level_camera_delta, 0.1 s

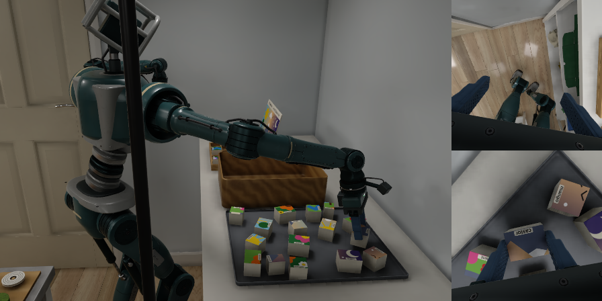R 385 574 897, 23 96 -13, -47 -1 -88, 55. L -291 439 1650, 0 100 -1, 94 0 -35, 110. Base. Camera 630, 0 35 94, 100 -1 0

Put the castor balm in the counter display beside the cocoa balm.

R493458513500489500498 L500500500 B500500500
